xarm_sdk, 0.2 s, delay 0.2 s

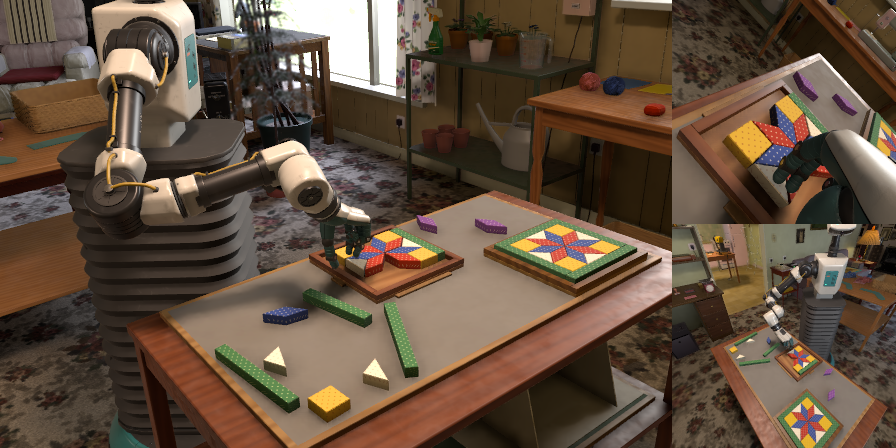R 415 -324 74, 3 4 -100, 58 81 5, 41, tips 15 19 124, 24 75 125, 6 75 125, -10 41 66, -22 39 60. Base. Camera 486 -1479 656, -7 91 -41, 100 5 -5
arm.set_servo_cartesian([414.9, -324.0, 74.1, 177.2, 0.1, 144.5])
arm.set_gripper_position(361)
arm.move_thumb(14.9, 19.0, 124.1)
arm.move_index(24.0, 74.7, 125.4)
arm.move_middle(6.4, 74.9, 125.5)
arm.move_ring(-10.1, 40.5, 66.4)
arm.move_little(-21.7, 38.7, 59.8)
base.move(0.0, 0.0, 0.0)

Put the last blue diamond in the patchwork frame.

arm.set_servo_cartesian([370.9, -382.8, 78.5, 179.9, 0.2, 169.9])
arm.set_gripper_position(363)
arm.move_thumb(15.0, 18.8, 124.1)
arm.move_index(23.9, 74.8, 125.3)
arm.move_middle(6.3, 75.0, 125.5)
arm.move_ring(-10.2, 40.2, 65.9)
arm.move_little(-21.3, 38.8, 59.1)
base.move(-0.1, -0.1, 0.0)
